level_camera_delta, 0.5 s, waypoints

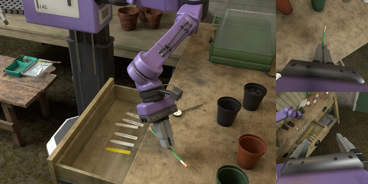R -452 357 814, 55 58 -60, -82 26 -51, 94. L 86 568 547, 30 83 -47, -84 0 -54, 6. Camera 776, 1 59 81, 100 -1 0

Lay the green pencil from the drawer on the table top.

R500500500 L522530493499504500526
